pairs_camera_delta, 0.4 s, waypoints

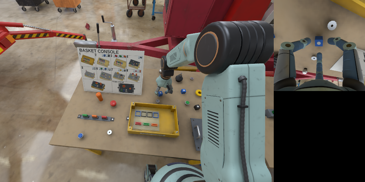R 165 0 791, 0 57 82, -96 -22 15, 52, tips 0 -35 146, 29 17 147, -30 17 147. Base. Camera 701, 0 -57 -82

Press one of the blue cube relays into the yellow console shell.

position x=+0 y=-12 z=-18 rotation rx=-0.1 ry=+0.0 rz=+0.0 thumb thumb_x=+0 thumb_y=+0 thumb_z=+0 index index_x=+0 index_y=+0 index_z=+0 middle middle_x=+0 middle_y=+0 middle_z=+0 | base forward=+0 left=+0 turn_left=+0.0
